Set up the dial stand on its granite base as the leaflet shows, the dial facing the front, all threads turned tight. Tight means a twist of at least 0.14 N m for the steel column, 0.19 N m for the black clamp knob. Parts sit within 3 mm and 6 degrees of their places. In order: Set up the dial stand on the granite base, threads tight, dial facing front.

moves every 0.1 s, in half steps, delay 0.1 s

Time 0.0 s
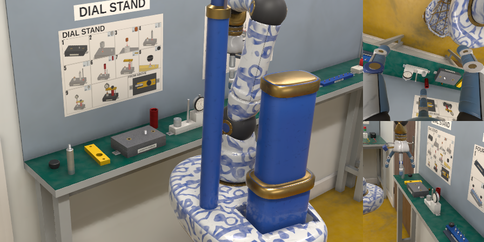C526 R547664676500600500409500459142t500418647i571541647m429541647e558589596

hold
B501504500
B502515500
B503528500
B504536501
B504535501
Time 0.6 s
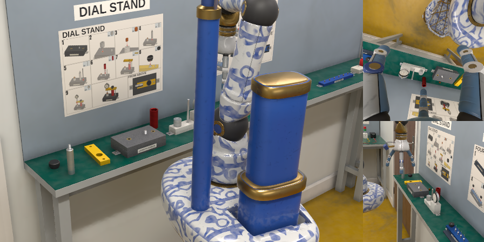C526 R537664672500600500409500458142t500418647i571541647m429541647e548589592

B504528500
B502516500
hold
hold
hold
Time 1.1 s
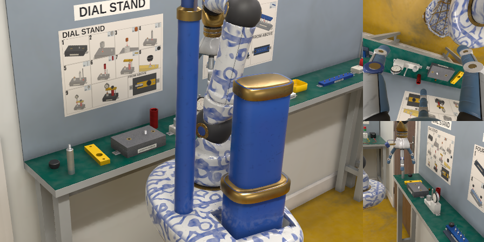C526 R530664670500600500409500458142t500418647i571541647m429541647e541589590

hold
hold
R497504505500504500500t500501500i499500500m501500500
R490510513500508500500t500507500i494497500m506497500
R482518525500516500500t500512500i490494500m510494500
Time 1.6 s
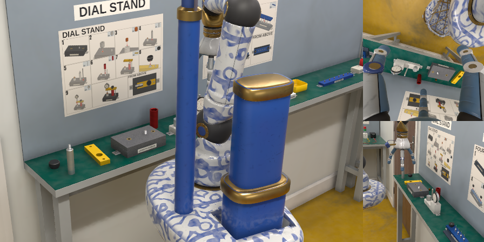C526 R529665671500600500408501461142t500420647i569540647m431540647e539588592

R474526536500524500500t500511500i491494500m509494500
R459542554500536500500t500509499i491495499m509495499
R448558568500546500500t500506500i491495500m509495500
R441572578502550501500t500505500i490495500m510495500
R442578581502552501500t500505500i490494500m510494500
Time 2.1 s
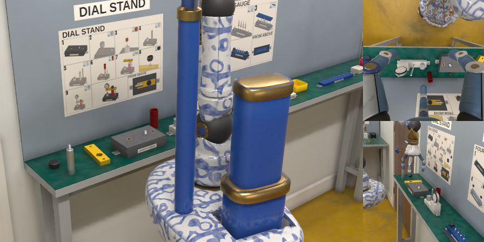C526 R516680689501600499400501500106t500436647i552530647m448530647e520589610

R444584577502552501500t500507500i490494500m510494500
R448590573502548501500t500508500i490494500m510494500
R458588557504538502500t500508500i490494500m510494500
R470580541503528504500t500508500i490494500m510494500
R482564525501518503500t500508500i490494500m510494500e466532539
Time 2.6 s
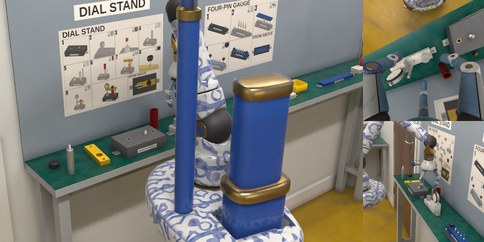C526 R505701704500600499406501533079t500447647i538522647m462522647e501600632

R489550515502510501500t500508500i489494500m511494500
R495536506t500511500i490495500m510494500
R500528500502502501500t500512500i495497500m505497500
R500520500t500512500i497498500m503498500
R500514500t500505500
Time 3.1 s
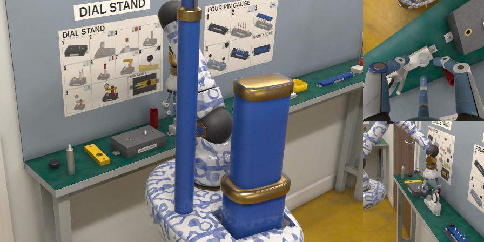C526 R504711706500600500407500538050t500463647i527516647m473516647e497605637

R500508500t500506498i489494496m510494496
R500506500t500502500i499500500m501500500
Rt500504499i497498499m503498499
Rt500511497i490494496m511494496
Rt500502501i503502501m497502501
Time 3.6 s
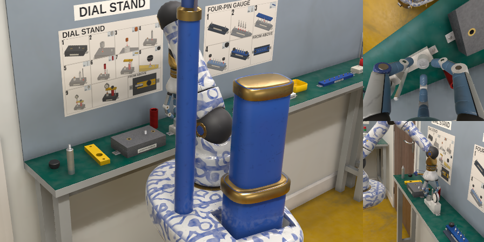C526 R504712706500600500407500538035t500471645i520512645m480512645e497605638

hold
R500502500t500496502
R503508499i504502501m496502501
R503514499
R503518499
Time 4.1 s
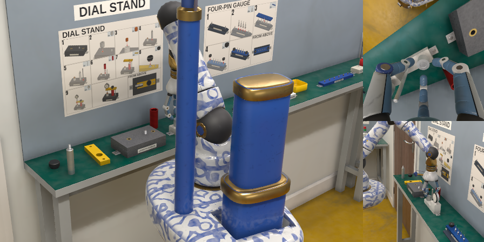C526 R504714706500600500407500538043t500470647i525515647m474515647e497605639

R500522500
R500520500
R500512500
R500506500
R500502500
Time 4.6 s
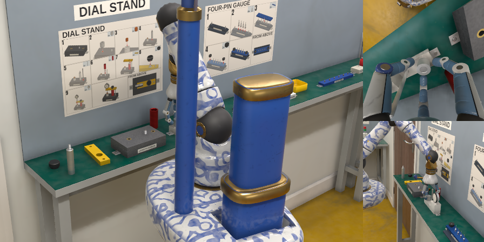C526 R504718706500600500407500538043t500470647i526515647m474515647e496607641

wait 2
Rt500505500i496497500m504497500
hold
Rt500505500i495497500m505497500
Rt500505500i495498500m505498500
Rt500505500i495498500m505498500
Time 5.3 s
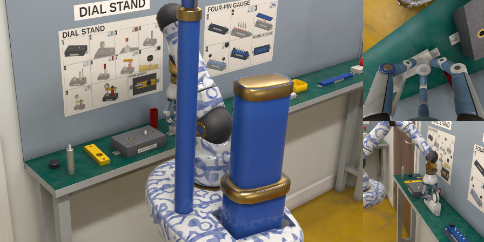C526 R504718706500600500407500538033t500475647i521512647m479512647e497607641

Rt500505500i495497500m505497500
Rt500501500i499499500m505497500
Rt500503499i497498499m503498499
Rt500508496i490494495m509495495
Rt500511495i487492493m512493493
R501496498
R501488498t500509496
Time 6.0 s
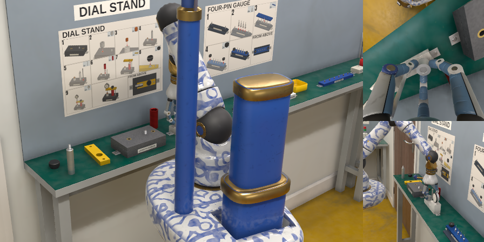C526 R504718706500600500407500538025t500479646i518511647m483510646e497607640

R500476500
R500464500
R489452490
R467442471t500510496i487492494
R442446450t500511495i486492492m513492493
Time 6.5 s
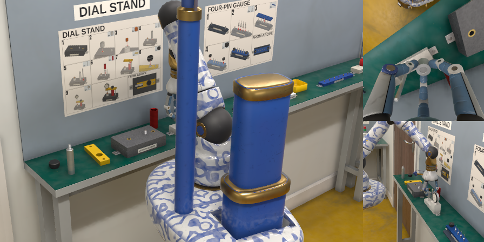C526 R503709704500600500407500538024t500479646i518510647m483510646e498602633

R423460433t500513494i484491491m514491492e493470430
R416474425i483490491m515491491
R410482423
R412488423
R414496424
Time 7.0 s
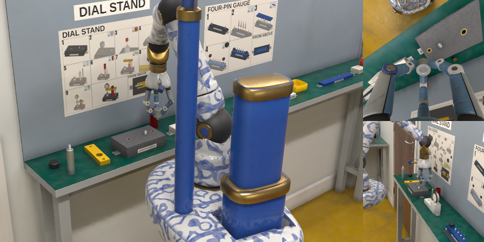C526 R481701686500600501407500538024t500480646i518510646m483509646e498595617

R424502431
R438506444
R453510460
R467514471
R480518482e481506493
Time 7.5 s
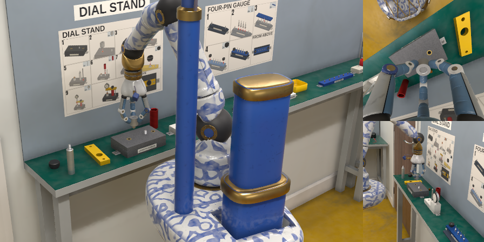C526 R463703670500600500407500538024t500480646i518510646m483509646e496595611

R491518491
R496516498
R502512501
R502508501
R500506500
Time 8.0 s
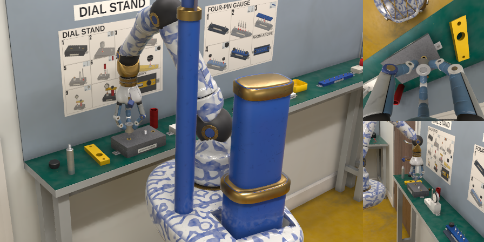C526 R462707669500600500407500538024t500480646i518510646m483509646e492596611

R500504500
hold
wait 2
R500500500i484489491m515492492
R499504502498500499500
R499508502
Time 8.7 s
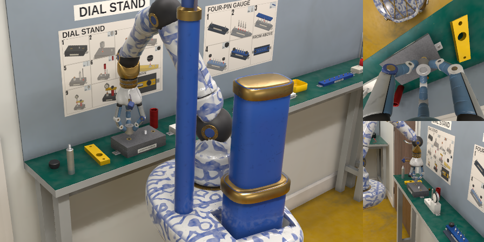C526 R462708669500600500407500538024t500480646i518510646m484510646e492597612

R496508503496500498500
R496508503
R499510502
R502510501
R502510501
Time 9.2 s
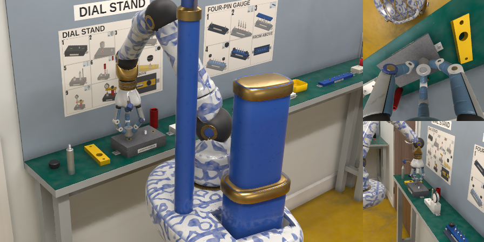C526 R461711669501600498407502538024t500480646i518510646m484510646e489598613

R500510500
R500508500
R500508500
R500508500
R500506500
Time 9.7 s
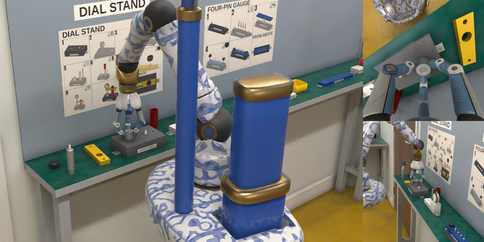C526 R461714670501600498407502538024t500480646i518510646m484510646e488599614

hold
R500502500
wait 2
R500498500
hold
Rm514491492
hold
R500500500t500508497i490494496m509494496
R500502500500496500500t500501499i498499499m502499499
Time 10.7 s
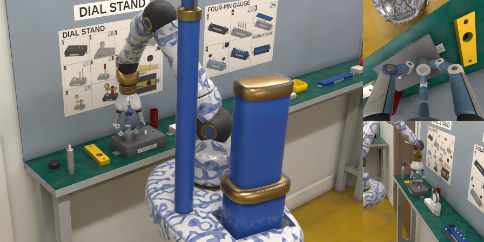C526 R461714670501600498407501538024t500479646i518510646m484510646e488599615

R500502500500494500500t500499500i501500500m500501500
R500502500500494500500t500499500i501501500m499501500
R500500500500494500500t500498500i502501500m499501500
R500492500t500498500i502501500m498501500
R500480500500500500500t500496500i503502500m497502500
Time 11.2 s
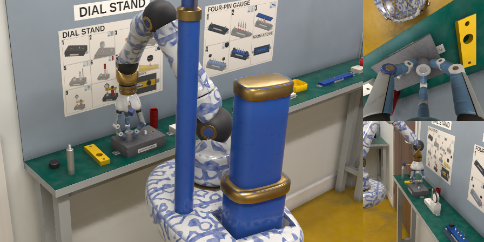C526 R461714670501600498406501533029t500477646i520512647m482511646e488599615

R499468506500506500500t500498500m497502500
R496466522500518500500t500498500m497502500
R486476553501540498500
R479492577503556499500i501500500m498501500
R479506577503558499500
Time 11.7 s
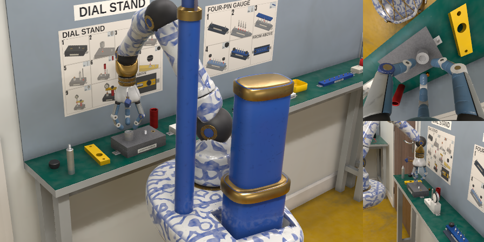C526 R459707677501600498415502552036t500473647i523513647m478513646e485602617

R485512564504548502500
R489516548504534502500
R493520530502522501500
R496520514502512501500
R500518504e488510503
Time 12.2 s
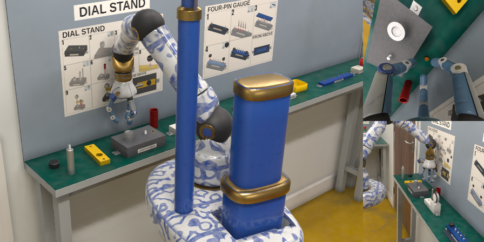C526 R456712691501600500438501578037t500473647i523513647m477514646e478609624

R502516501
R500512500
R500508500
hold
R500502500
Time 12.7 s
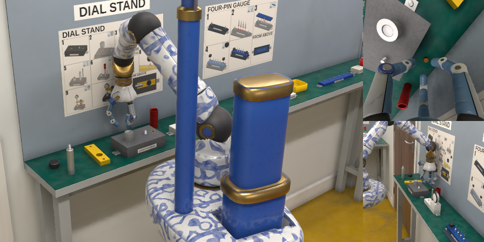C526 R456715691500600500438500579037t500473647i523513647m477514646e476610624

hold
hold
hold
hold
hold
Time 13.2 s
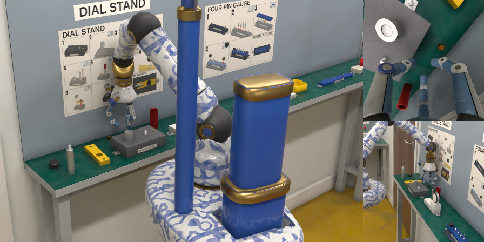C526 R456715691500600500438500579037t500473647i523513647m477514646e476610624

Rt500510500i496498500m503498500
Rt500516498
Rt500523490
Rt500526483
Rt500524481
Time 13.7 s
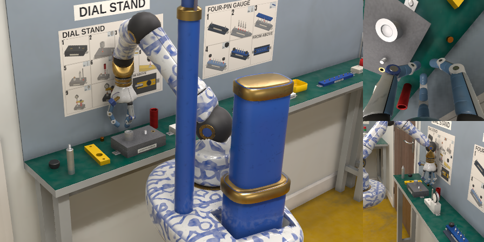C526 R456715691500600500438500579019t500494641i520511647m480512646e476610624

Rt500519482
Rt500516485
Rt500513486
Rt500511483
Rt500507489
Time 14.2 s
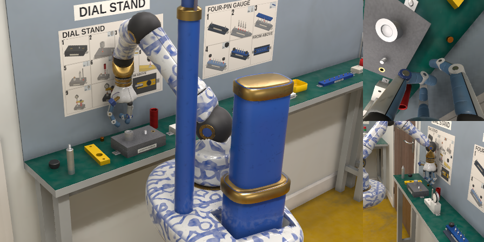C526 R456715691500600500438500579030t500523614i520511647m480512646e476610624

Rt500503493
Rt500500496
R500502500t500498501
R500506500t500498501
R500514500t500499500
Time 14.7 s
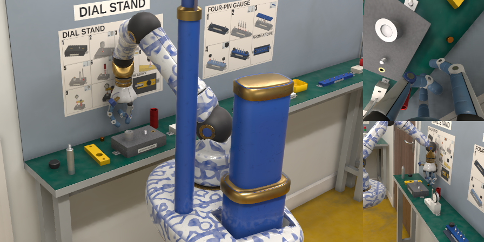C526 R456716691500600500438500579032t500526605i520511647m480512646e476610625

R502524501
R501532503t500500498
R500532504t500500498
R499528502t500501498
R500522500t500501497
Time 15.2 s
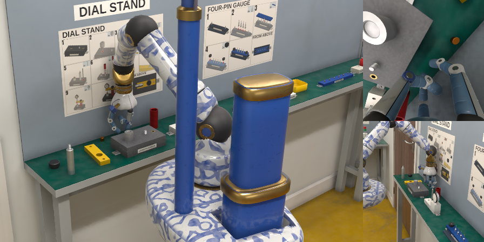C526 R456723692500600500438500579032t500527602i520511647m480512646e474614628

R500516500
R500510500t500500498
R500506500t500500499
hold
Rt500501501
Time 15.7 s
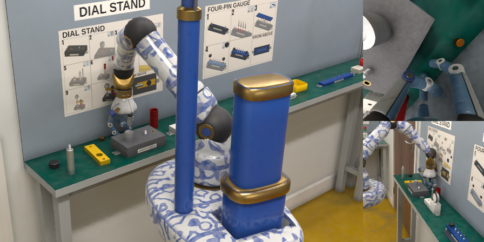C526 R456726692500600500438500579033t500527600i520511647m480512646e473615628

R500500500t500501502
Rt500501503
R500498500
R500490500
R500482500
R500472500t500500499
R500466500
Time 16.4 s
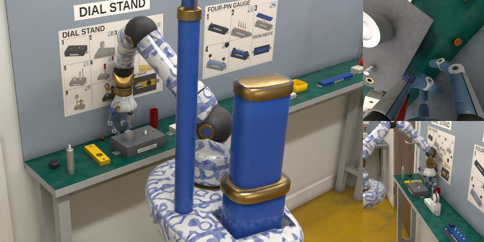C526 R456723692500600500438500579033t500529603i520511647m480512646e474613627

R502470501
R500478500
R500488500t500500501
hold
hold
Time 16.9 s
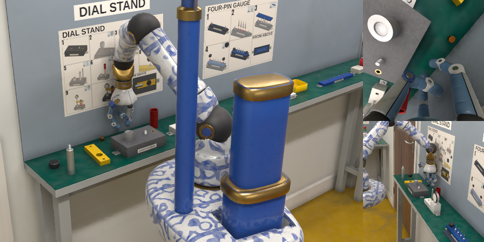C526 R456718692500600500438500579033t500528603i520511647m480512646e476611626

Rt500500499
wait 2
R498492499t500488521i496498500m504497500
R495482497501500503500t500461541
R483478490507500508500t500462537
R466480479516502512500t500471521m502499500e509476458
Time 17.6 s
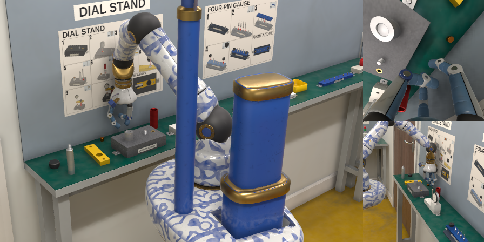C526 R455716691499600501438498579014t500506632i517510647m483510646e478609624

R446486470522502515500t500484508
R433492464521500516500t500491504
R439502469513500510500
R454510476505500504500
R473518487
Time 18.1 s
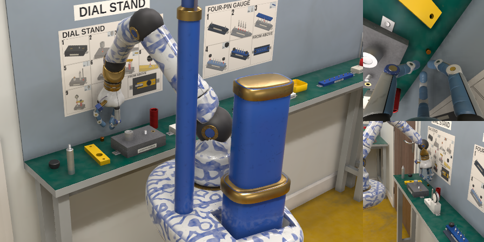C526 R440714684488598516440480577020t500482646i516509647m484509646e477606614

R489520495
R498518499
R500514500
R500510500
R500506500
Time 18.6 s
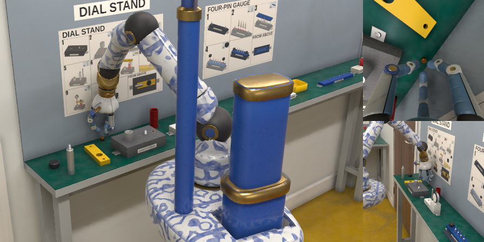C526 R437718683487598516440479577020t500482646i516509647m484509646e475608615

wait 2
R500500500
hold
Rt500508500i504502500m496502500
Rt500521490
Rt500526483m497502500
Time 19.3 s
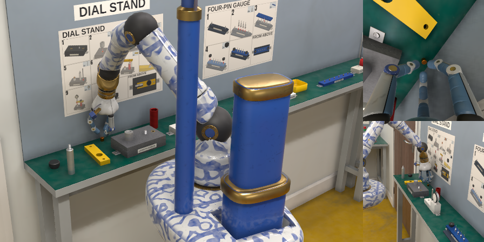C526 R437719683487598516440479577020t500486646i517510647m483510646e475608615

Rt500525481
Rt500520478
Rt500516481
Rt500514483
Rt500508485
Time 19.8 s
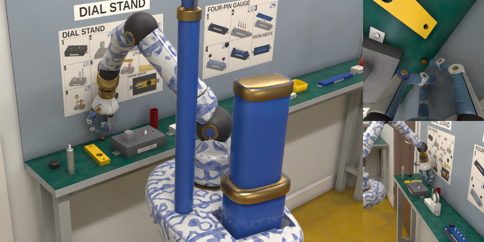C526 R437719683487598516440479577029t500523616i519511647m481511646e475608615

Rt500503492
hold
Rt500499497
hold
Rt500500496
Rt500499500
R500506500t500499500
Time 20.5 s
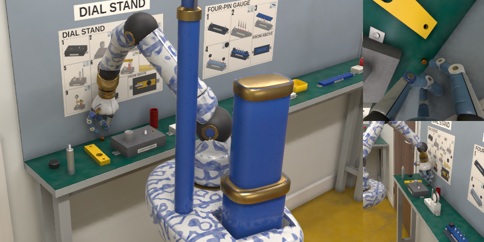C526 R437719683487598516440479577032t500528601i520511647m481511646e475608615

R500516500t500499500
R501524503t500500499
R501526503t500500498
R499522502t500500498
R500518500t500500498
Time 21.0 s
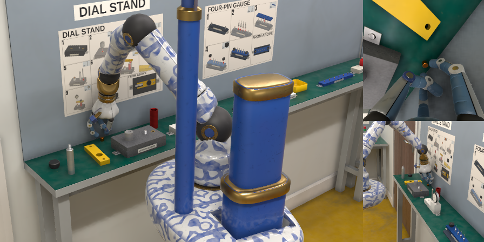C526 R437724683487598516440480577032t500527600i520511647m481511646e473611617

R500512500
R500508500t500501500
R500504500
Rt500501501
Rt500501502
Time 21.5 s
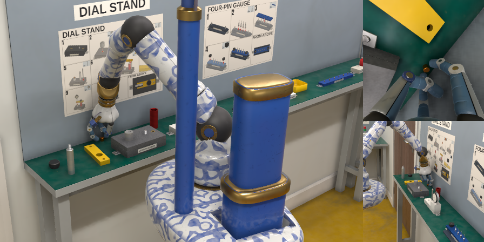C526 R437727683487598516440479577032t500528600i520511647m481511646e472611618

Rt500501503
Ri497499500m503499500
Rt500500501i495497498m505497499
Ri495497498
Rt500500499i495497498m505497498
Ri496497499m505497498
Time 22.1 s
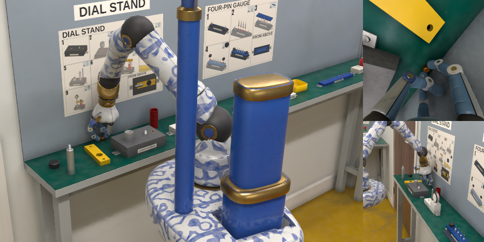C526 R437727683487598516440479577025t500529602i515508645m485508645e472611618

Ri496498499m505497498
Ri495498498m505498498
Rt500500501
hold
Rt500499499
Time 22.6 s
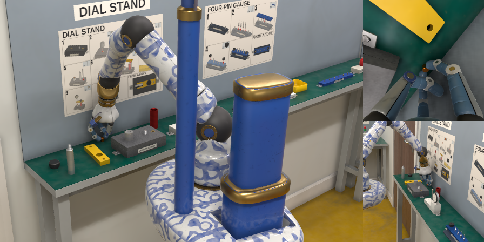C526 R437727683487598516440479577023t500529602i513507645m487506645e472611618

Rt500499499
hold
hold
R500492500
R502482501
R505470498
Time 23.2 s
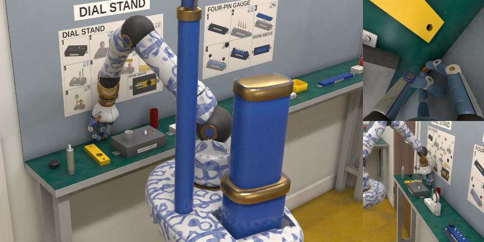C526 R437725684487598516440479577022t500528602i513507645m487506645e473611618

R510460494e516480476
R528442482e531464466
R547428471
R565428460
R575438453
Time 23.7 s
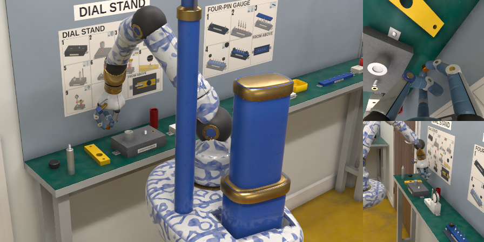C526 R447709678486598517440479577022t500528601i513506645m487506645e485599609

R569456457
R559472464499500497500
R547488471
R534498479
R520508490
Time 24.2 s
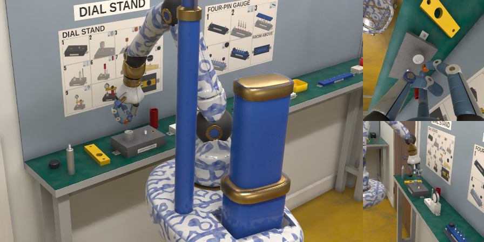C526 R461703668487598517440479577022t500528602i513506645m487506645e502591603

R509514495
R503514499
R501512498
R500508500
R500506500
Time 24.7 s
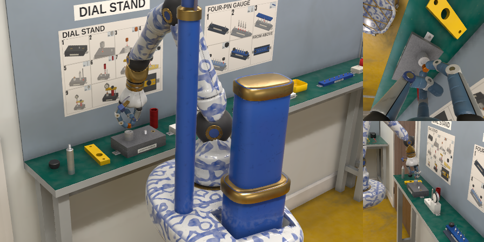C526 R462706668487598516440479577022t500528601i513506645m487506645e501592604

hold
hold
hold
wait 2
R500502500
R499506502497500501500
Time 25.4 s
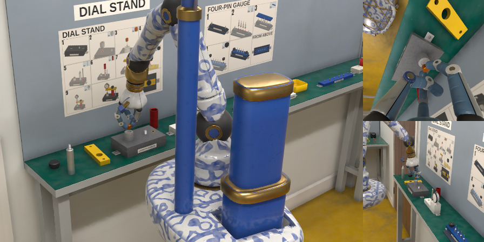C526 R462707668487598516440479577022t500528601i513506645m487506645e500592604

R499508502
R499510502496500500500
R499510502496500500500
R499510502496498500500
R500508500
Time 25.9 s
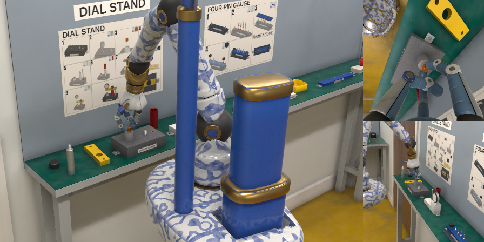C526 R462709668487598513439482578022t500528601i513506645m487506645e497593606

R500508500
R500506500
R500504500
R500500500t500499499m503500499
hold
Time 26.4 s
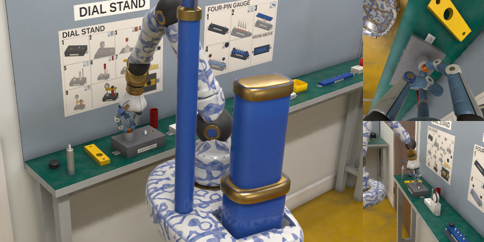C526 R462710668487598512439482577022t500527601i513506645m487506644e497594607

Rt500500499
Rt500500498
Rt500501499
hold
R501500498t500501502i503501500m497501500
Rt500500501
Rt500499500i502502500m497501500
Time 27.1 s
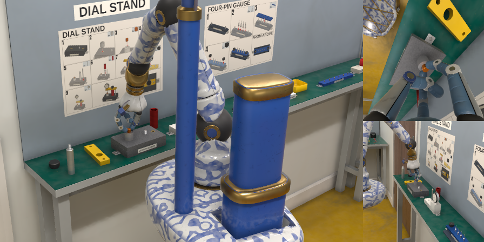C526 R462710668487598512439482577024t500528600i515507645m486507644e497593607

Rt500499500i502502499m498502499
Rt500499500i503503501m497503501
Rt500500499i504503502m496504502
hold
Rt500500498i502502501
